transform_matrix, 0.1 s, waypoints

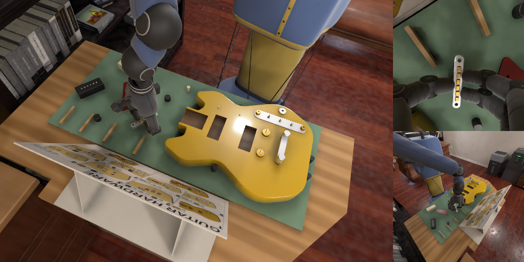R 843 -100 35, -4 -10 -99, -37 -92 11, 9, tips 0 -17 158, 15 14 160, -15 14 160. Base. Camera 1154 244 716, -47 -24 -85, -56 82 8
matrix: 0.929 -0.367 -0.041 0.843 -0.369 -0.924 -0.102 -0.100 -0.001 0.110 -0.994 0.035; gripper: 0.009; thumb: 0.000 -0.017 0.158; index: 0.015 0.014 0.160; middle: -0.015 0.014 0.160
base: 0.000 0.000 0.000

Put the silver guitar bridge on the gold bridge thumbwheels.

matrix: 0.925 -0.378 -0.042 0.841 -0.380 -0.919 -0.105 -0.097 0.001 0.113 -0.994 0.062; gripper: 0.000; thumb: 0.000 -0.011 0.155; index: 0.015 0.009 0.157; middle: -0.015 0.008 0.157
